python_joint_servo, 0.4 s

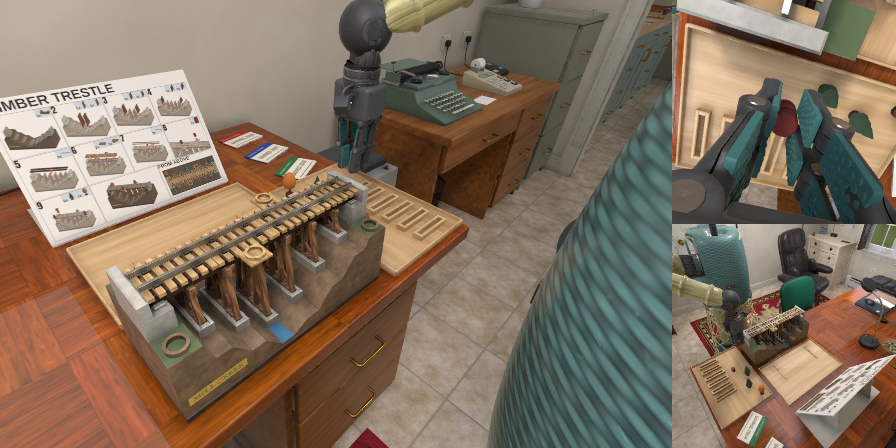R joints 126 35 53 118 -70 -65 -31, 633 -109 197, 1 1 -100, 98 17 1, 16. Torso joints 587. Base. Camera 111 330 525, 64 -50 -58, -59 -81 4
arm.servo_j([2.194, 0.605, 0.920, 2.063, -1.224, -1.133, -0.533])
arm.gripper.move(0.016)
torso.move(0.587)
base.move(0.000, 0.000, 0.000)

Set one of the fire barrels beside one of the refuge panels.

arm.servo_j([2.266, 0.519, 1.014, 2.065, -1.097, -1.184, -0.465])
arm.gripper.move(0.010)
